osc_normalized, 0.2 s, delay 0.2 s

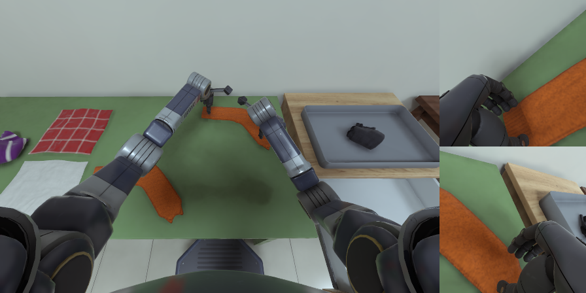R 557 -199 841, -1 0 -100, 66 -75 -1, 43, tips 15 18 124, 21 76 125, 4 76 125, -12 77 122, -27 79 109. L 715 48 839, 0 0 -100, -100 7 0, 44, tips 15 -18 124, 21 -76 126, 4 -76 125, -13 -77 122, -28 -79 109. Base. Head 0 56. Camera 105 0 1411, 56 0 -83, 0 -100 0

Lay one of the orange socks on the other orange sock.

[-0.006, 0.004, -0.056, 0.000, 0.000, 0.000, 0.10, 0.000, 0.000, 0.000, 0.000, 0.000, 0.000, 0.000, 0.000, 0.000, 0.000, 0.000, 0.000, 0.000, 0.000, 0.000, 0.003, 0.002, -0.050, 0.000, 0.000, 0.000, 0.09, 0.000, 0.000, 0.000, 0.000, 0.000, 0.000, 0.000, 0.000, 0.000, 0.000, 0.000, 0.000, 0.000, 0.000, 0.000, 0.000, 0.000, 0.000, 0.000, 0.000]
